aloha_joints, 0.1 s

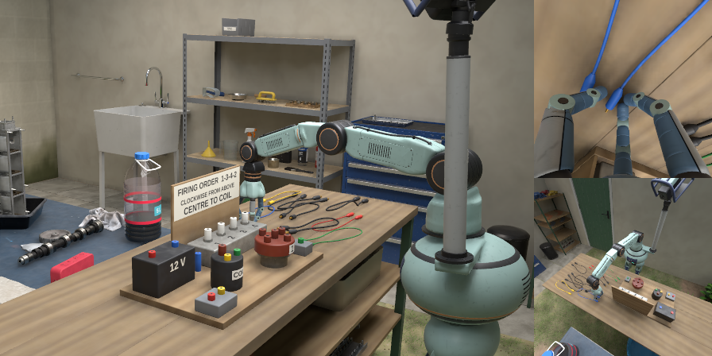R joints 9 73 34 2 69 163, 687 -98 856, -1 3 -100, -99 -12 0, 20, tips 0 -34 147, 9 5 147, -9 5 147. Torso joints 311. Base. Camera -329 1574 1491, 48 -84 -24, -86 -50 3
[0.149, 1.269, 0.598, 0.043, 1.197, 2.854, 0.14, 0.000, -0.034, 0.147, 0.009, 0.005, 0.147, -0.009, 0.005, 0.147, 0.311, 0.000, 0.000, 0.000]

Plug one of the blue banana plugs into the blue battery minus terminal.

[0.149, 1.271, 0.596, 0.043, 1.197, 2.854, 0.09, 0.000, -0.029, 0.147, 0.005, 0.003, 0.147, -0.005, 0.003, 0.147, 0.311, 0.000, 0.000, 0.000]
